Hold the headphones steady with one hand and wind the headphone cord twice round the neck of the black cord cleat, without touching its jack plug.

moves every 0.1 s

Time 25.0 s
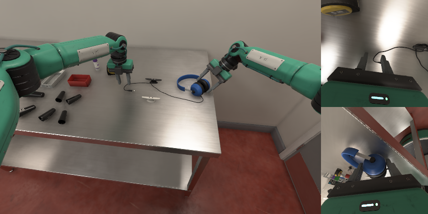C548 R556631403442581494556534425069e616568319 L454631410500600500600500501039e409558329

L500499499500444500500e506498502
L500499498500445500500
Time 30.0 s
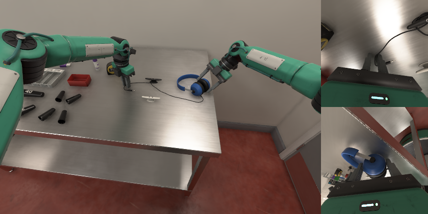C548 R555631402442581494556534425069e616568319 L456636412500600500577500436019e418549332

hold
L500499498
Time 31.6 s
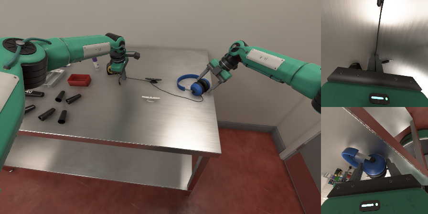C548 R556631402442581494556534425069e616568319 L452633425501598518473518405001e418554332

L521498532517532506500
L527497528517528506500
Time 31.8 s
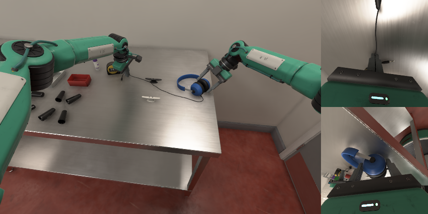C548 R556631402442581494556534425069e616568319 L456633433502596530450526418001e421556332

L532498523516525506500
L535498520514525507500
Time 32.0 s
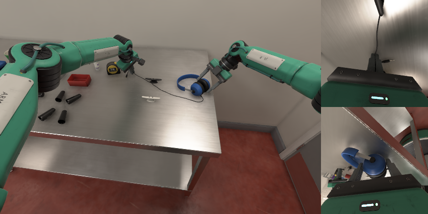C548 R556631402442581494556534425069e616568319 L463633438504592540434532432001e425557333

L536498516512525508500
L539498511511525509500
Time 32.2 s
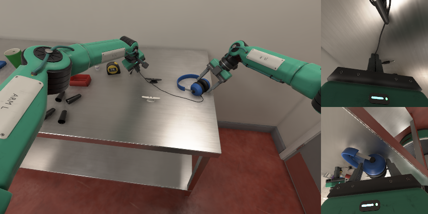C548 R555631402442581494556534425069e616568319 L470633442506588546420532449001e430560334

L540498506510526510500
L539498502508528512500
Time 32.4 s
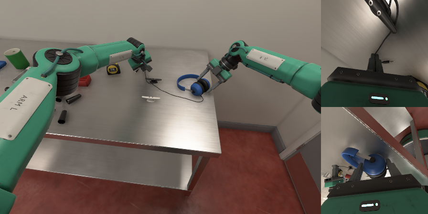C548 R555631402442581494556534425069e616568319 L479633444509586551410529468001e436561334

L539499497507530514500
L539499493506531516500
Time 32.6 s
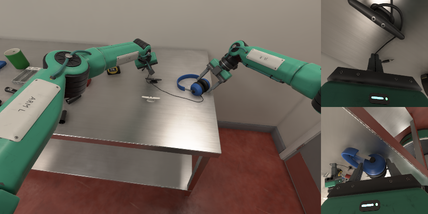C548 R555631402442581494556534425069e616568319 L488633445512584553402519490001e441563334

L538498489505533517500
L536498485505535518500
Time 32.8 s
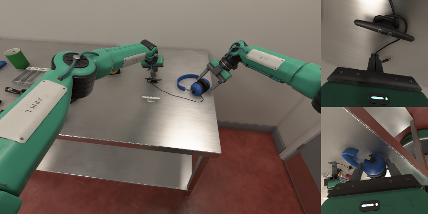C548 R555631402442581494556534425069e616568319 L496633443513584553401506515001e445563334

L534499481504538519500
L530499476502539520500
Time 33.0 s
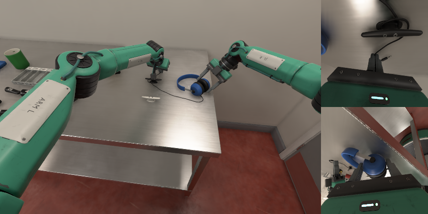C548 R555631402442581494556534425069e616568319 L504633439515585551410491542001e448563334

L527498470501540521500
L521498465498540521500e506490499
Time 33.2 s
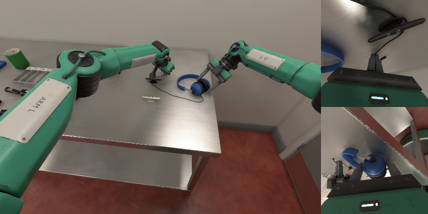C548 R555631402442581494556534425069e616568319 L510633433516587547428478566001e448561334

L513499462494538520500
L506499460491538518500
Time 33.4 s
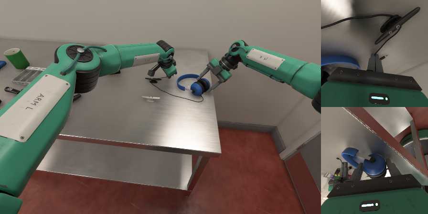C548 R555630403442581494556534425069e616567319 L513633426514591539454471584001e449558334

L500498459488538517500
L493496460487540517500
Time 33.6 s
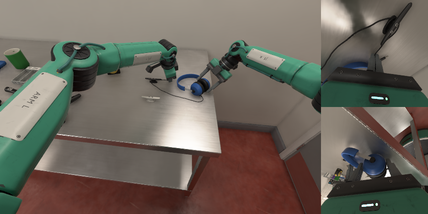C548 R555630403442581494556534425069e616567319 L514633417511596527484475595001e448556334

L488495462486542515500
L480491466487544512500
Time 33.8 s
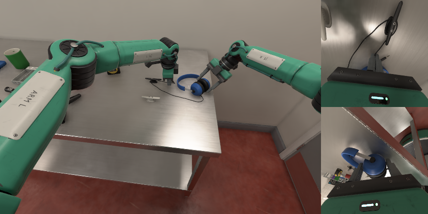C548 R555630403442581494556534425069e615567319 L512632409506599515517485597001e447555334

L474489471489546509500
L469490478493547506500
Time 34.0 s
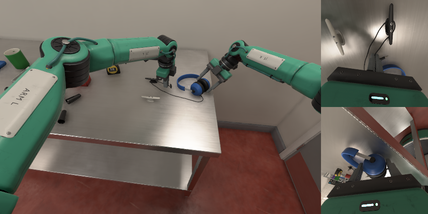C548 R555630403442581494556534425069e615567319 L507630403502600505550494587001e442553334

L467493483496548503500
L464495489498548501500
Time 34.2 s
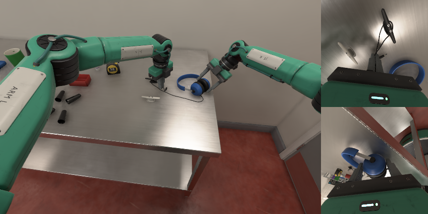C548 R555630403442581494556534425069e615567319 L500628399501600502577499563001e435552334

L462498495499547501500
L461502501500544501500e474503497
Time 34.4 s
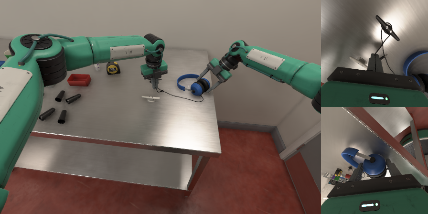C548 R555630403442581494556534425069e616567319 L492628398500600501595500532001e427552333

L462505507500541500500e481505498
L464507514500536500500
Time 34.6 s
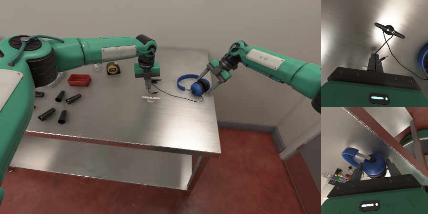C548 R555631403442581494556534425069e616568319 L484629400500600501600500502001e422552333

L469509520500529500500
L475509527500518501500
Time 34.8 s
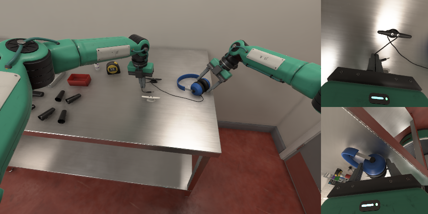C548 R556630403442581494556534425069e616567319 L477631404500600500598500479001e420555332

L482508531500507501500
L490506528500499500500
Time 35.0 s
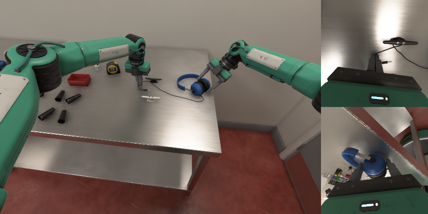C548 R556630403442581494556534425069e616567319 L474633411500600500596500473001e425558333

L496504522500495500500
L499501511
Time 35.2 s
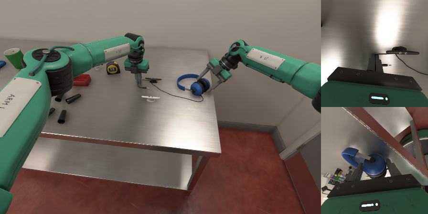C548 R555630402442581494556534425069e616567319 L473634416500600499597499476001e432561334

L499500502501498501500
hold
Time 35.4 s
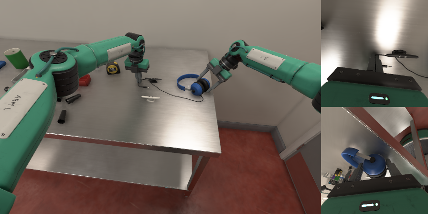C548 R555630402442581494556534425069e615567319 L473634417500600500597500478001e433562334

hold
hold
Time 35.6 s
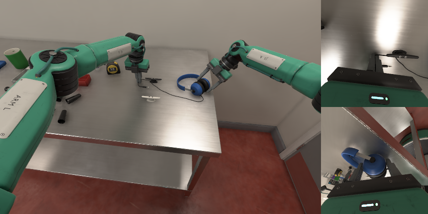C548 R555630403442581494556534425069e616567319 L473634417500600500598500478001e433562334

hold
hold
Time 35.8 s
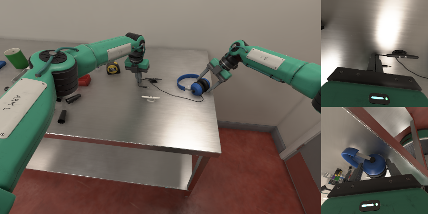C548 R555630403442581494556534425069e616567319 L473634417500600500598500478001e433562334

R499499499500500500519 L499499499500500500514
hold
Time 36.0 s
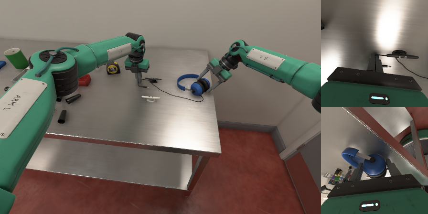C548 R555630403442581494556534425076e616567319 L473634418500600500598500478001e433562334

L499499498
hold
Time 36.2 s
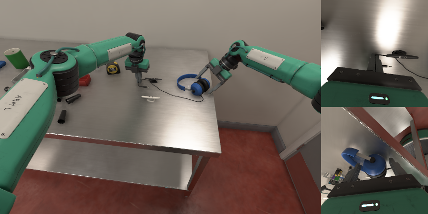C548 R555630403442581493556534425088e615567319 L473634417500600500598500478001e433562334

R499498498
hold
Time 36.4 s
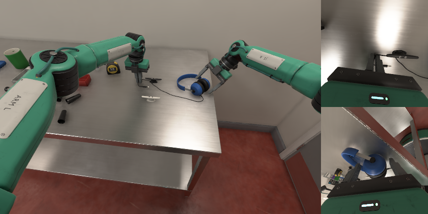C548 R555630402442581493556534425088e616567319 L473634418500600500598500478014e433562334

hold
hold
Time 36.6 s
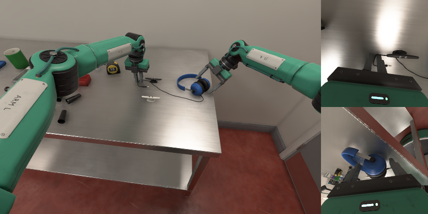C548 R555630402442581493556534425088e616567319 L473634418500600500598500478014e433562334

hold
hold
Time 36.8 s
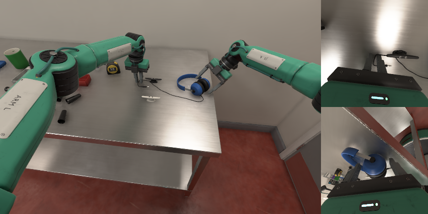C548 R555630402442581493556534425088e616567319 L473634418500600500598500478014e433562334

R501497499 L499497498
R505491499 L499489498
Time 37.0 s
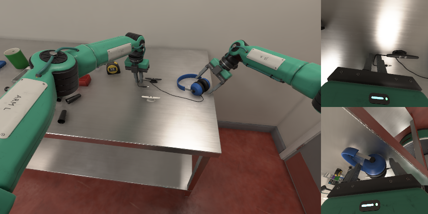C548 R556630402442581493556534425088e616567319 L473634417500600500598500478014e433562334

R510483500 L499481498501500499504
R515474499 L500476498
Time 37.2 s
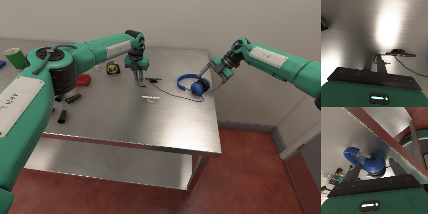C548 R558627403442581494556534425088e617566318 L473630417500600501598500478018e432559334

R517468497 L499474496500500500521
R514466492 L497468490
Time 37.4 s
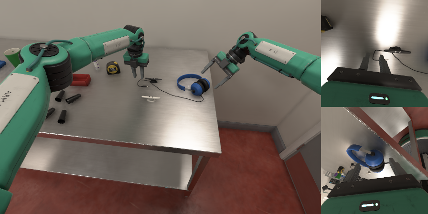C548 R562620402442581494556534425088e619563317 L473625417500600501598500478039e430556334

R511466487 L496464482500500500532
R506465483 L495465474
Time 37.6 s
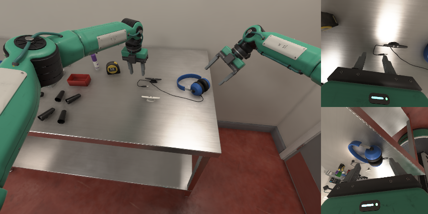C548 R564613400442581494556534424088e623560314 L472617414500600501598500478060e424551333

R503466482 L494470470500500500527
R502473484e509486493 L494476473
